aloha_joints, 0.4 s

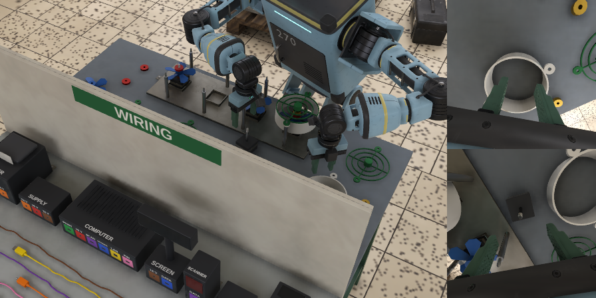R joints 105 1 -84 86 -95 96 -8, 434 75 138, -1 -1 -100, 100 5 -1, 78. L joints 137 75 -123 118 -87 81 -78, 401 394 126, 0 -1 -100, -88 47 0, 43. Torso joints 458. Base. Camera 1425 1036 1445, -47 -50 -73, -74 67 1
[2.397, 1.317, -2.146, 2.053, -1.515, 1.415, -1.362, 0.39, 1.833, 0.010, -1.464, 1.498, -1.662, 1.679, -0.142, 0.71, 0.458, 0.000, 0.000, 0.000]

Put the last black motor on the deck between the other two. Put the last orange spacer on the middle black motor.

[2.314, 1.378, -2.128, 1.775, -1.534, 1.392, -1.695, 0.39, 1.804, -0.041, -1.496, 1.437, -1.701, 1.635, -0.190, 0.71, 0.458, 0.000, 0.000, 0.000]
